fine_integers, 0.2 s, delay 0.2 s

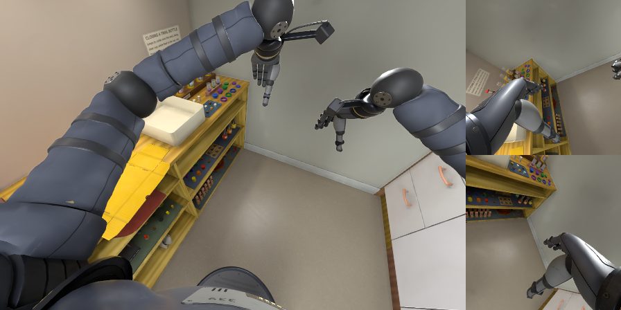R 574 -213 1111, -4 -14 -99, 94 34 -8, 96, tips 15 -12 123, 21 106 124, 4 106 125, -13 107 122, -28 104 102. L 608 8 1222, 0 0 -100, -100 0 0, 96, tips 15 12 123, 21 -106 124, 4 -106 125, -13 -107 122, -28 -104 102. Base. Head 12 49. Camera 126 15 1464, 65 13 -75, 20 -98 0
57379,-21276,111102,17570,25323,-2160,9600,1494,-1204,12306,2111,10564,12424,395,10633,12532,-1255,10668,12163,-2815,10436,10223,60842,769,122234,-22226,22196,-2,9600,1511,1198,12309,2108,-10567,12423,400,-10621,12529,-1252,-10688,12155,-2813,-10439,10221,0,0,0,2011,8493

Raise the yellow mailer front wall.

57472,-21255,111072,17571,25334,-2175,9600,1492,-1200,12307,2112,10562,12425,393,10631,12533,-1256,10666,12164,-2816,10434,10224,60936,763,122191,-22230,22208,9,9600,1511,1198,12309,2108,-10567,12423,400,-10621,12529,-1252,-10688,12155,-2813,-10439,10221,11098,2,4,2005,8492
